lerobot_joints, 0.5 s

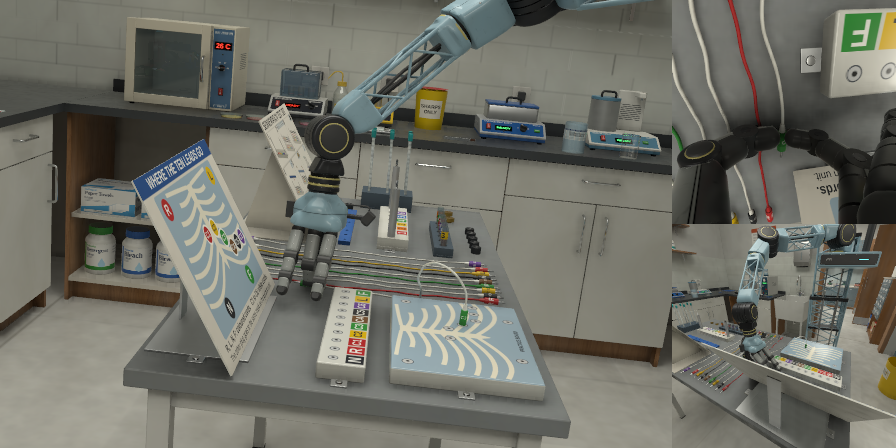R joints 58 96 47 71 -71 45 -67, 705 -350 811, 4 12 -99, 31 94 12, 4, tips 0 -17 157, 30 120 161, 0 11 159, -30 122 159. Torso joints 828. Camera 909 1137 1298, -15 -96 -24, -99 13 9
{"j1.pos": 58.4, "j2.pos": 95.6, "j3.pos": 47.0, "j4.pos": 70.7, "j5.pos": -71.0, "j6.pos": 44.7, "j7.pos": -67.2, "grip.pos": 3, "thumb_x.pos": 0.0, "thumb_y.pos": -16.7, "thumb_z.pos": 157.4, "index_x.pos": 30.3, "index_y.pos": 119.7, "index_z.pos": 161.4, "middle_x.pos": 0.0, "middle_y.pos": 10.8, "middle_z.pos": 159.3, "ring_x.pos": -30.3, "ring_y.pos": 122.0, "ring_z.pos": 159.4, "t1.pos": 828.4}

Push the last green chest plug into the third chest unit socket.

{"j1.pos": 59.7, "j2.pos": 91.5, "j3.pos": 48.0, "j4.pos": 75.2, "j5.pos": -70.4, "j6.pos": 46.0, "j7.pos": -65.4, "grip.pos": 0, "thumb_x.pos": 0.0, "thumb_y.pos": -10.7, "thumb_z.pos": 154.6, "index_x.pos": 30.3, "index_y.pos": 116.6, "index_z.pos": 164.3, "middle_x.pos": 0.0, "middle_y.pos": 1.4, "middle_z.pos": 154.8, "ring_x.pos": -30.3, "ring_y.pos": 115.7, "ring_z.pos": 164.1, "t1.pos": 827.9}
